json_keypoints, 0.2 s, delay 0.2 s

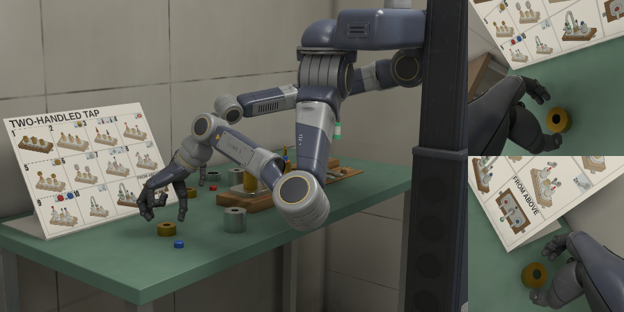R 585 132 44, 0 0 -100, 86 51 0, 58, tips 15 10 125, 24 84 125, 6 83 126, -10 40 66, -22 39 59. L 389 401 46, 0 0 -100, -86 -51 0, 59, tips 15 -10 124, 24 -83 125, 7 -84 125, -10 -40 66, -21 -39 59. Base. Camera -678 1372 487, 65 -74 -20, -75 -66 0
{"right": {"points": [584.7, 131.9, 164.5, 551.2, 111.5, 44.5, 618.2, 151.5, 44.4], "thumb": [15.3, 10.3, 124.6], "index": [24.2, 83.6, 125.2], "middle": [5.9, 83.1, 125.5], "ring": [-9.8, 40.4, 66.2], "little": [-21.6, 39.5, 59.1]}, "left": {"points": [389.3, 400.5, 166.0, 355.5, 380.7, 46.0, 422.9, 421.0, 46.0], "thumb": [15.1, -10.0, 124.1], "index": [23.7, -83.2, 125.1], "middle": [6.8, -83.8, 125.3], "ring": [-9.7, -40.1, 65.7], "little": [-21.5, -39.4, 59.3]}, "base": [0.0, 0.0, 0.000]}

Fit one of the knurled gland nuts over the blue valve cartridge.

{"right": {"points": [583.3, 132.1, 140.4, 555.4, 115.3, 20.3, 612.0, 149.0, 20.5], "thumb": [15.3, 16.9, 124.6], "index": [24.2, 76.5, 125.3], "middle": [5.9, 76.3, 125.5], "ring": [-9.8, 40.5, 66.2], "little": [-21.4, 39.5, 59.2]}, "left": {"points": [389.3, 400.6, 165.8, 355.6, 380.9, 45.8, 422.9, 421.1, 45.9], "thumb": [15.2, -10.0, 124.2], "index": [23.7, -83.3, 124.9], "middle": [6.8, -83.9, 125.3], "ring": [-9.7, -40.1, 65.6], "little": [-21.1, -39.1, 59.4]}}
